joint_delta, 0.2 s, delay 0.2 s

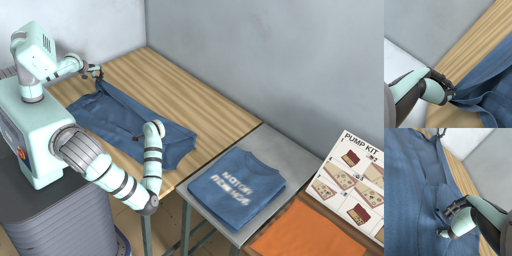R joints 25 31 -29 116 64 -89 29, 432 -102 44, 0 0 -100, 70 71 0, 31, tips 13 18 105, 18 61 105, 4 61 105. L joints 7 50 3 106 53 -66 39, 495 433 69, 19 2 -98, -98 -9 -19, 0, tips 15 -36 102, 19 -49 105, 4 -46 105. Torso joints 259. Base. Camera -218 -955 1174, 52 50 -69, 73 -69 5

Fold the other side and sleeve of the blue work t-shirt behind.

R504502501503505494505501t500500500i500500500m500500500 L470493514513478522499500t500486494i498512495m500504498 B500500500
